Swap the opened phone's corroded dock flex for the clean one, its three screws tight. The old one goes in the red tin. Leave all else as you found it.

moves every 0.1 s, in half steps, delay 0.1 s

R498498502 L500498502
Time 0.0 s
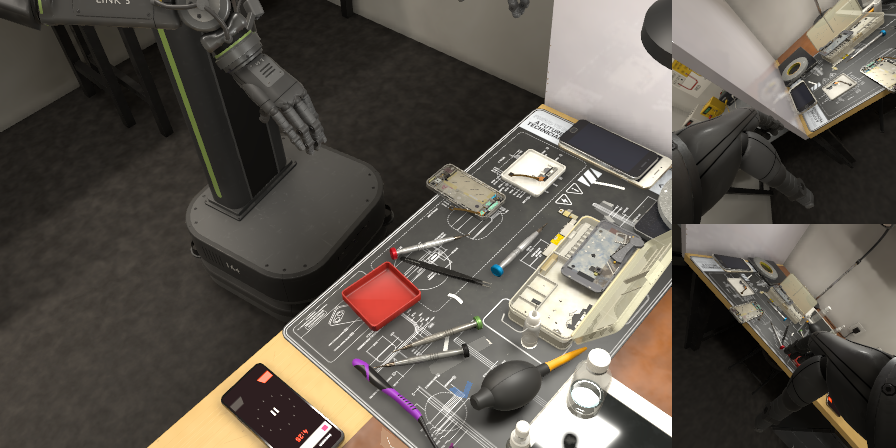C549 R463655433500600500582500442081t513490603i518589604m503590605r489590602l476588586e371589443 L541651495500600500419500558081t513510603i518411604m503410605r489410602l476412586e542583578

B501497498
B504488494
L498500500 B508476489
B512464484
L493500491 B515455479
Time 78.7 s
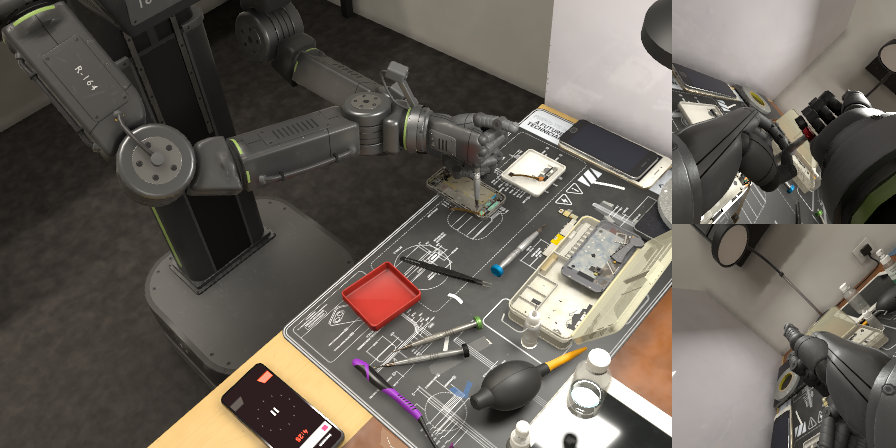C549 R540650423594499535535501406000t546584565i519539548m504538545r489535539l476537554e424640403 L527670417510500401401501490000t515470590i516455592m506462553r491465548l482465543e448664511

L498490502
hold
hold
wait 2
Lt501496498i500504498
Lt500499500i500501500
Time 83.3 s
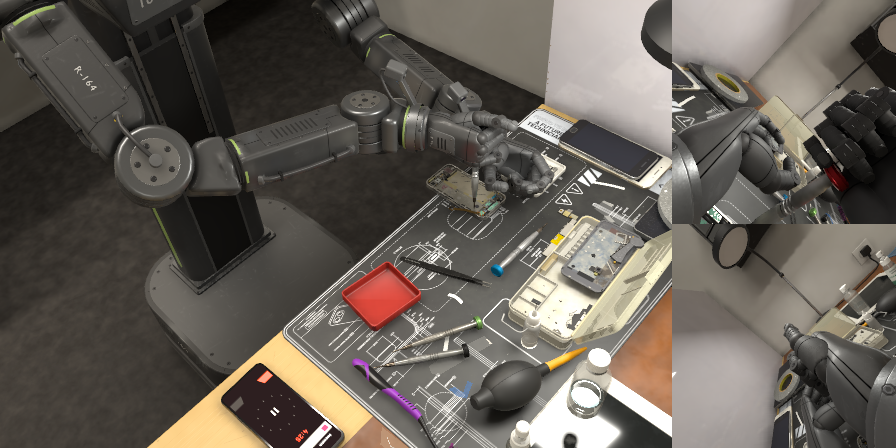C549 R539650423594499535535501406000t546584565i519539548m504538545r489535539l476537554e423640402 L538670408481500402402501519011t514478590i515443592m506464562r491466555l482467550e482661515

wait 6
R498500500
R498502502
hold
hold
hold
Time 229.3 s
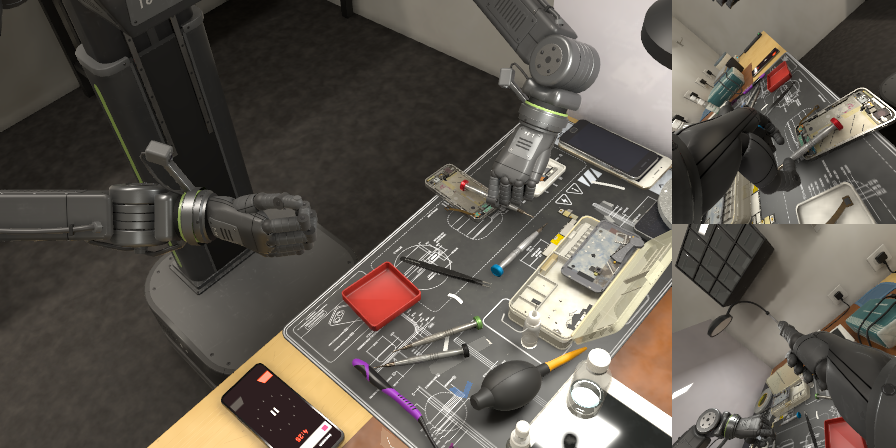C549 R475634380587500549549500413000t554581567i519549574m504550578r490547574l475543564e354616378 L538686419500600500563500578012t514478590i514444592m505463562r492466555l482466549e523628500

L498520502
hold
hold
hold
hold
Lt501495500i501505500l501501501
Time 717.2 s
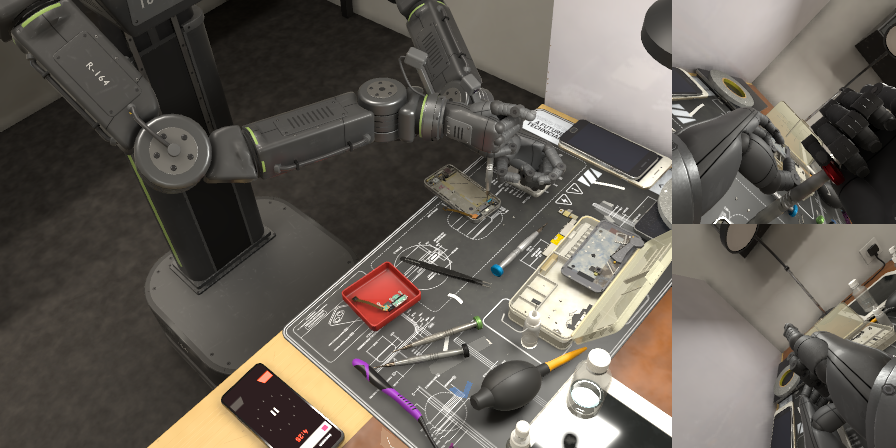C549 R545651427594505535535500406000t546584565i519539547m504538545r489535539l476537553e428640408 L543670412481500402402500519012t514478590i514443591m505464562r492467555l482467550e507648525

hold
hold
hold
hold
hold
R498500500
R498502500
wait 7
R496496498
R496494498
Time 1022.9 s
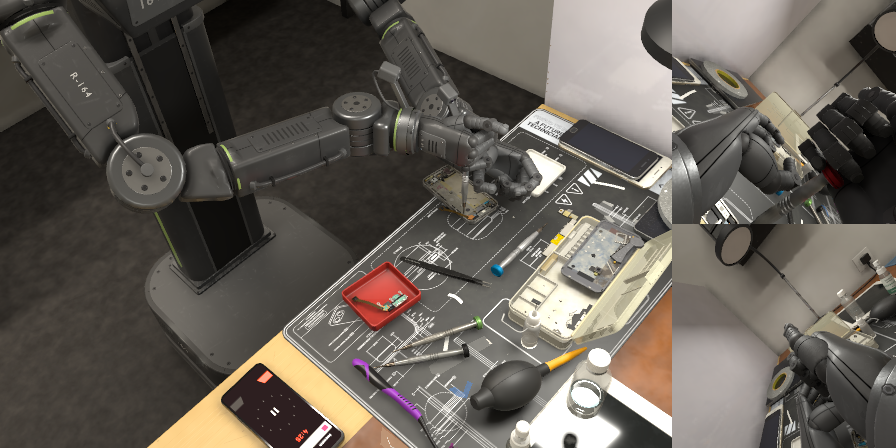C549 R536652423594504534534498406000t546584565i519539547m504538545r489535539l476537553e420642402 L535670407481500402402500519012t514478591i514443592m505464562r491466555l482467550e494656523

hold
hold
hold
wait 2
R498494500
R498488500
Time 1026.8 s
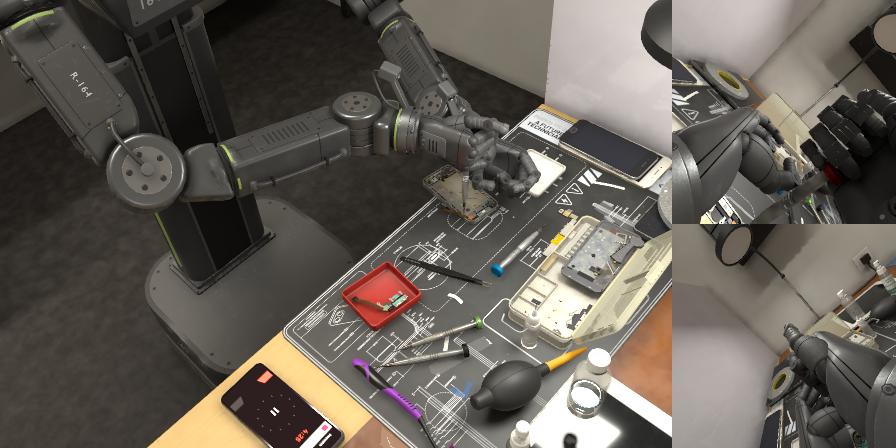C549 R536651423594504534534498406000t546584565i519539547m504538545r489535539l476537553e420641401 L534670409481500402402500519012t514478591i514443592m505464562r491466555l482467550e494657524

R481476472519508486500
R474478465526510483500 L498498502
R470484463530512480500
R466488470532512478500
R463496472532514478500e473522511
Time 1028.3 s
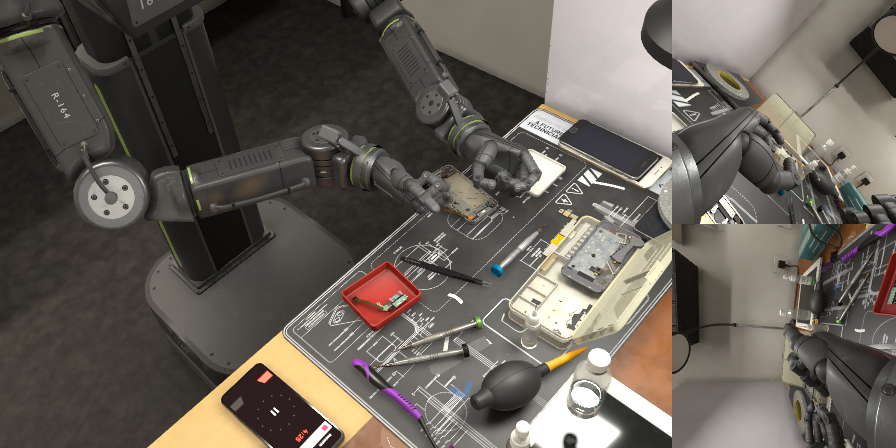C549 R517652402589455497520545413000t546584565i519539547m504538545r489535539l476537553e404653407 L535670409481500402402500519012t514478591i514443592m505464562r491466555l482467550e494656524

R467534472532514480500 L498498502
R465538474532514480500
R469538477532512480500
R474534483528510483500
R479524488520508486500 L500498502
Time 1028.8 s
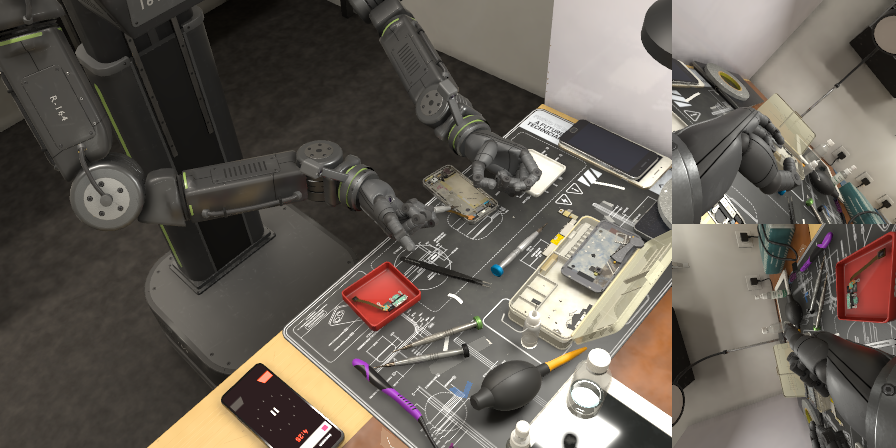C549 R510659395580445477520562424000t546584565i519539547m504538545r489535539l476537553e401656410 L535670410481500402402500519012t514478591i514443592m505464562r491466555l482467550e494656525

R485514492513506490500
hold
hold
hold
hold
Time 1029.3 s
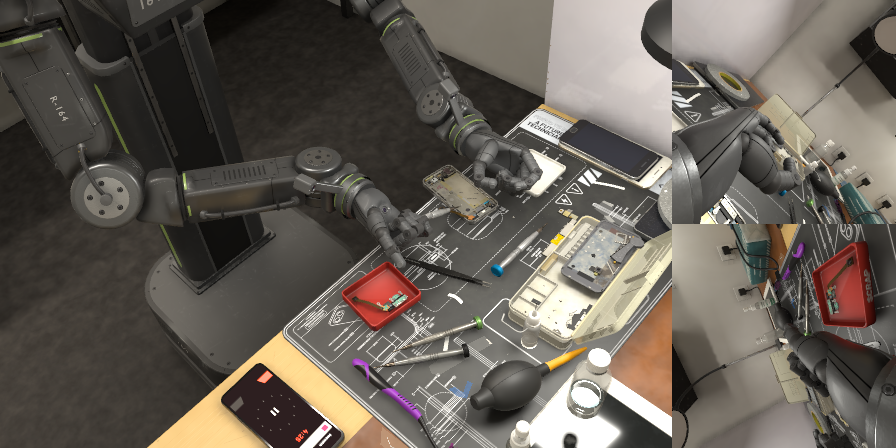C549 R507662393576443468522567429000t546584565i519539547m504538545r489535539l476537553e400657413 L535670410481500402402500519012t514478591i514443592m505464562r491466555l482467550e495656525

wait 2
R499502506
R499504508
R499504508
R499502506
hold
R498500502
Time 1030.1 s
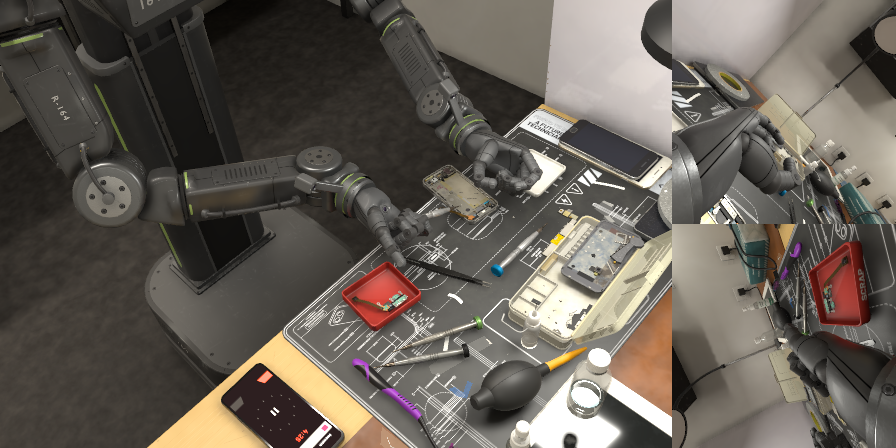C549 R507663394576443468522567429000t546584565i519539547m504538545r489535539l476537553e400657413 L535670410481500402402500519012t514478591i514443592m505464562r491466555l482467550e495656525

hold
hold
hold
hold
hold
R500498500
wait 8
R498500502
hold
hold
R500500502
hold
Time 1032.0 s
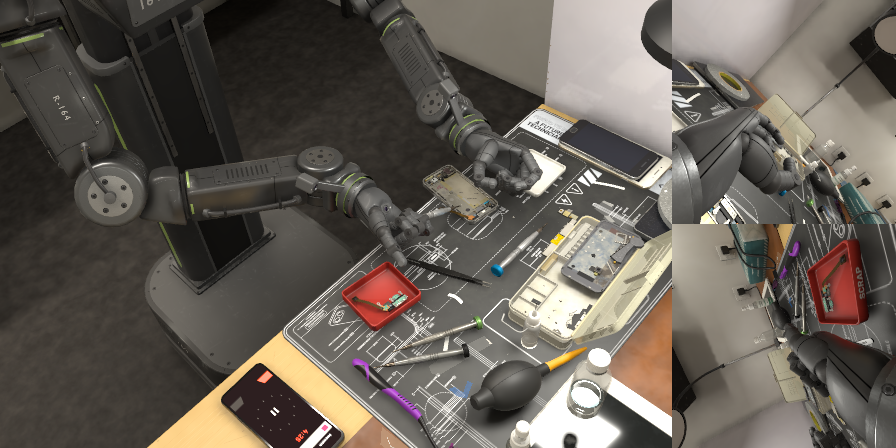C549 R508664394576443468522567429000t546584565i519539547m504538545r489535539l476537553e401657414 L535670410481500402402500519012t514478591i514443592m505464562r491466555l482467550e495656525

hold
R498498500
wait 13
R498498500
R498496500
R498494500
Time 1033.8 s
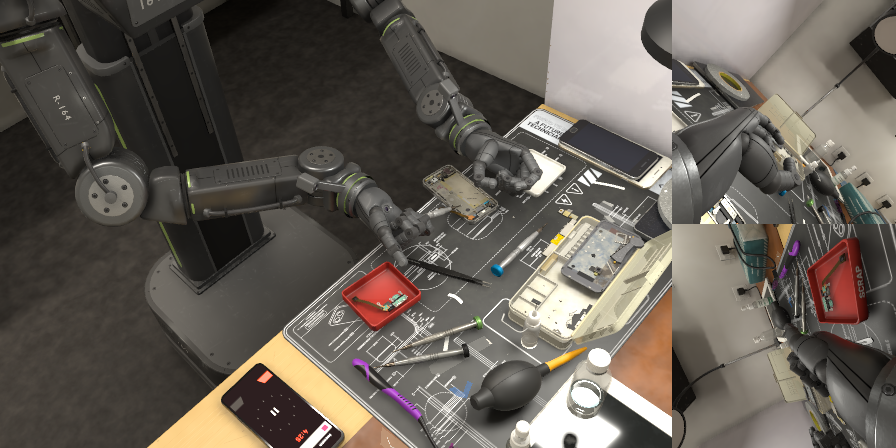C549 R508664394576443468522567429000t546584565i519539547m504538545r489535539l476537553e401657414 L535670410481500402402500519012t514478591i514443592m505464562r491466555l482467550e495656525

R496492498
R496490498
R496488498
hold
hold
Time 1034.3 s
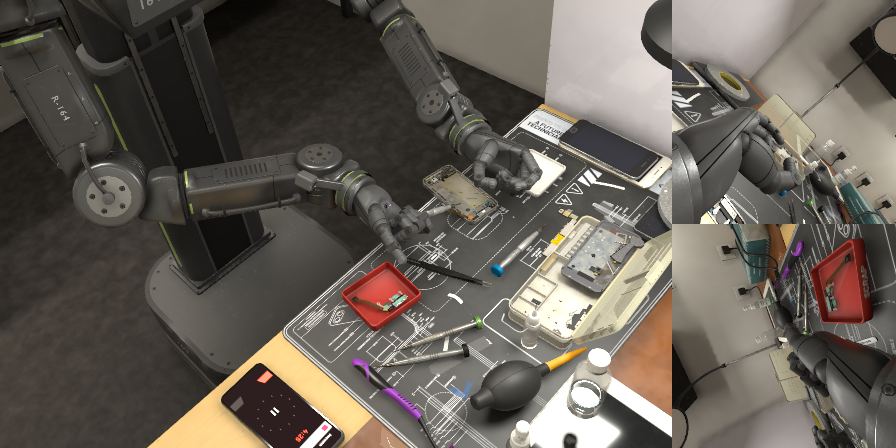C549 R508662394576443468522567429000t546584565i519539547m504538545r489535539l476537553e401657413 L535670410481500402402500519012t514478591i514443592m505464562r491466555l482467550e495656525

hold
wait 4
R504492504494498505500 L498498498
R509482507489496507500 L498498496
R518468514479492512500e510488481 L495498494
R522462518474490517500
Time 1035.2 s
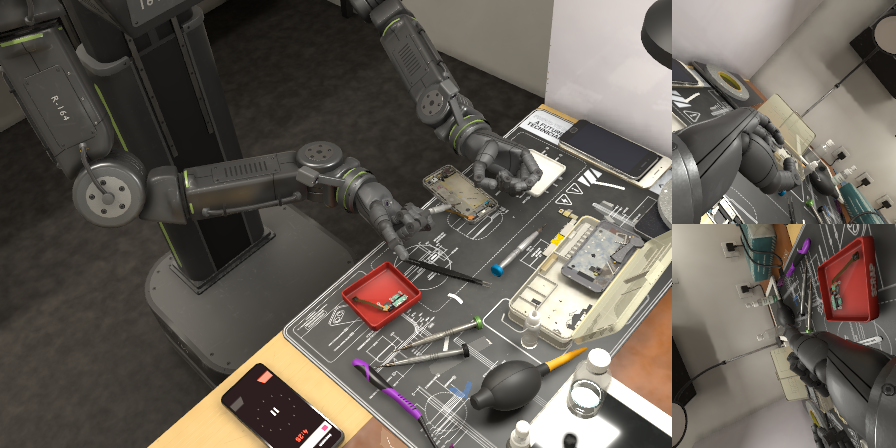C549 R509660395578444472521565427000t546584565i519539547m504538545r489535539l476537553e401657413 L535670409481500402402500519012t514478591i514443592m505464562r491466555l482467550e495656524

R527460521470488520500 L498498496
R529460529468486520500 L498498496
R531460529468486520500 L498498496
R531464529468486520500
R531468529468486520500 L498500498
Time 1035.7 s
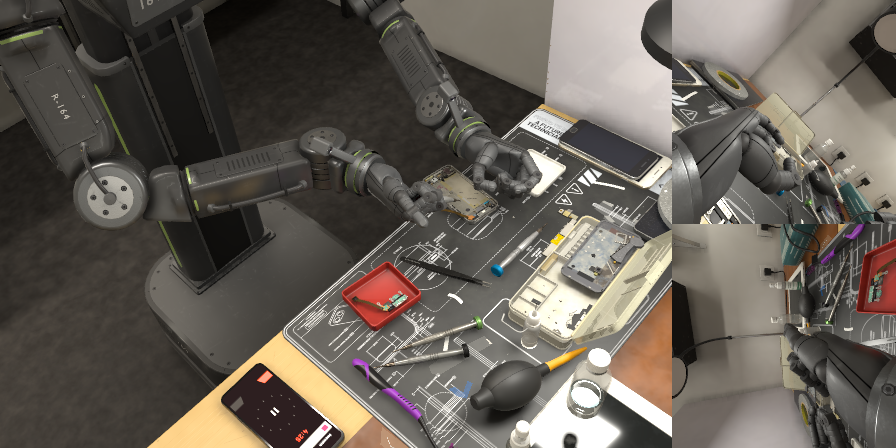C549 R516652400587451491519550416000t546584565i519539547m504538545r489535539l476537553e403654409 L535670408481500402402500519012t514478591i514443592m505464562r491466555l482467550e494657523

R531472529468486520500 L498500496
R533478528466486522500e524478477
R533480524466488522500e526476477 L498498496
R533484526466488522500e528476479
R531482527468488520500 L496498498
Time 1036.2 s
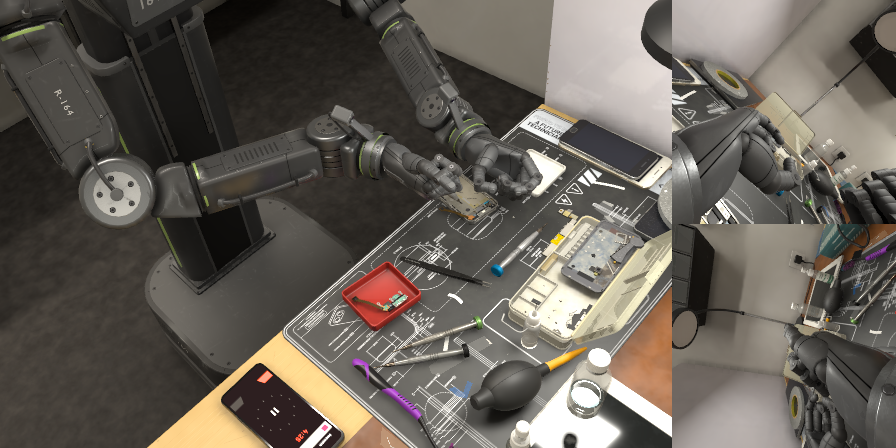C549 R523648407593466510521532408000t546584565i519539547m504538545r489535539l476537553e408650405 L535670408481500402402500519012t514478591i514443592m505464562r491466555l482467550e494657523

R532488535468486520500 L496498498
R530490537468486520500
R531498539468486522500
R529502541468486522500
R529506543468486522500
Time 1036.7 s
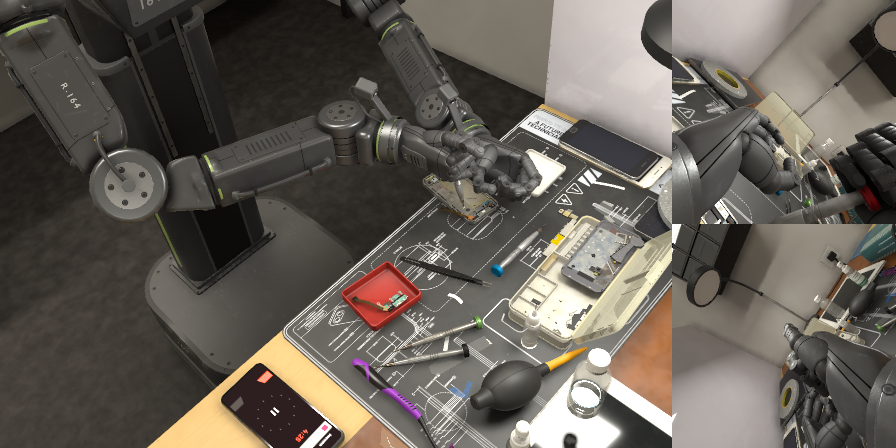C549 R531647415596484525527513405000t546584565i519539547m504538545r489535539l476537553e413646402 L535670407481500402402500519012t514478591i514443592m505464562r491466555l482467550e494657522

R527504539468488520500
R522506534472490517500
R515502526477492513500
R508506517487494510500
hold
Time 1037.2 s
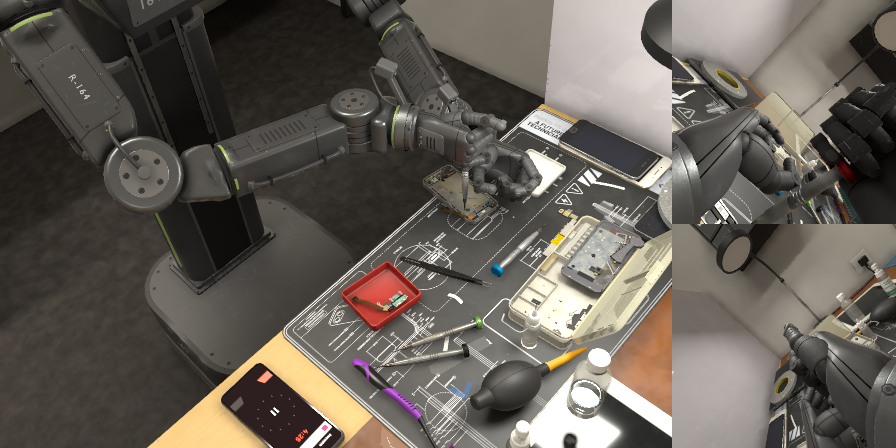C549 R536649422594502533534497406000t546584565i519539547m504538545r489535539l476537553e419642402 L535670407481500402402500519012t514478591i514443592m505464562r491466555l482467550e494657522

hold
R496498500
hold
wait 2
R498502502
R496504502e504496500
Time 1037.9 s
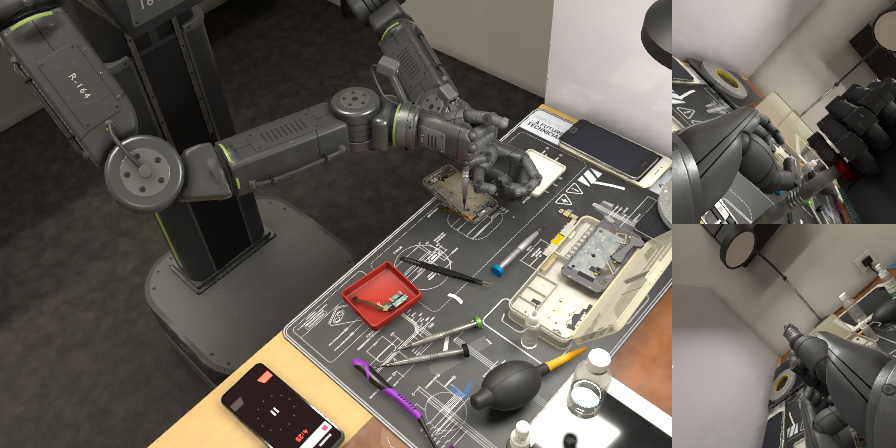C549 R536649423594504534535497406000t546584565i519539547m504538545r489535539l476537553e420642401 L535670407481500402402500519012t514478591i514443592m505464562r491466555l482467550e494657522

R496506502
R496504502
hold
hold
hold
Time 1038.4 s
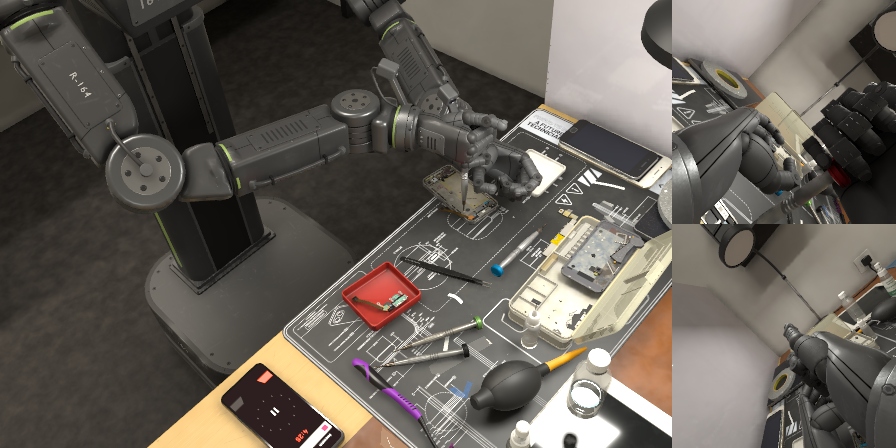C549 R536651423594504534534497406000t546584565i519539547m504538545r489535539l476537553e420642401 L535670407481500402402500519012t514478591i514443592m505464562r491466555l482467550e494657522

hold
hold
hold
hold
hold
hold
R498500500
hold
R498500500
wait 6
R498500500
R496500498
hold
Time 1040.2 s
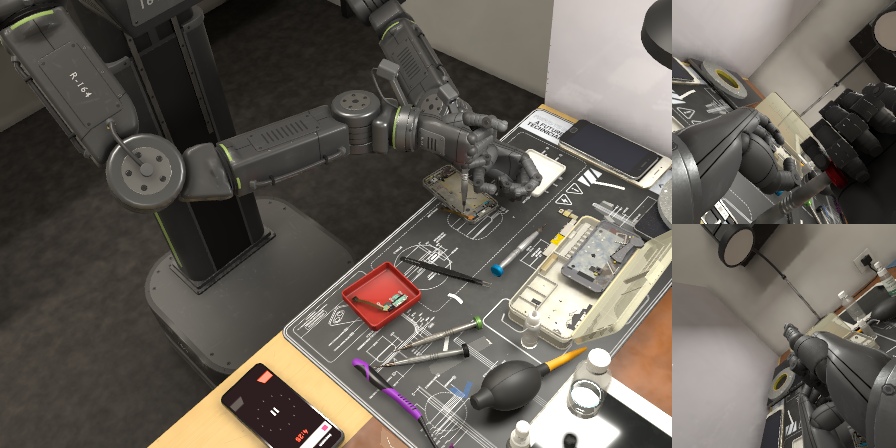C549 R536651423594504534535497406000t546584565i519539547m504538545r489535539l476537553e420642402 L535670407481500402402500519012t514478591i514443592m505464562r491466555l482467550e494657522

hold
hold
hold
hold
hold
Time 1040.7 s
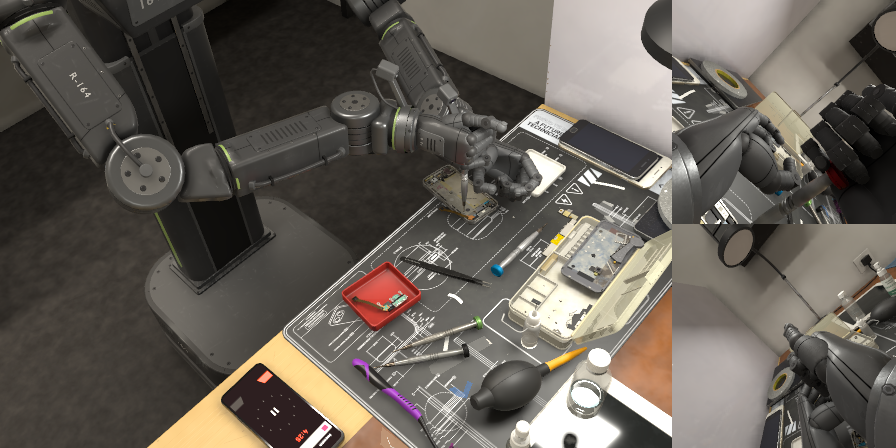C549 R536651423594504534535497406000t546584565i519539547m504538545r489535539l476537553e420642401 L535670407481500402402500519012t514478591i514443592m505464562r491466555l482467550e494657522

hold
hold
hold
hold
hold
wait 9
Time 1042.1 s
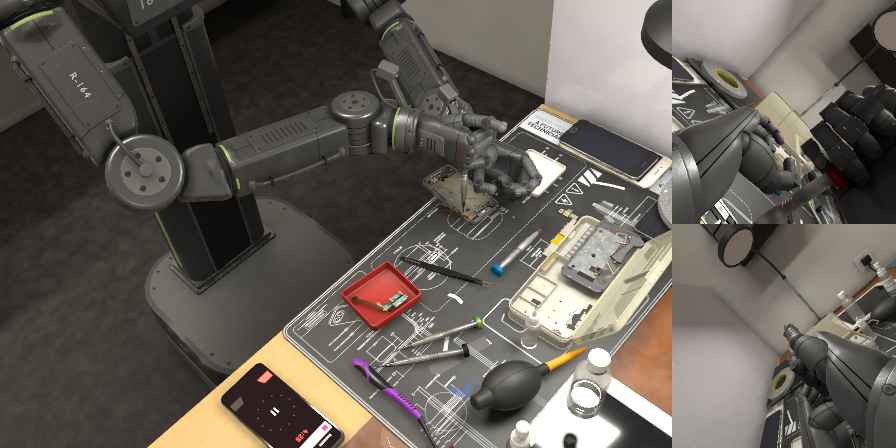C549 R536651423594504534535497406000t546584565i519539547m504538545r489535539l476537553e420642401 L535670407481500402402500519012t514478591i514443592m505464562r491466555l482467550e494657522

R498498502
hold
hold
hold
hold
hold
hold
hold
R498500500
hold
hold
R498500500
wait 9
R498500500
hold
hold
hold
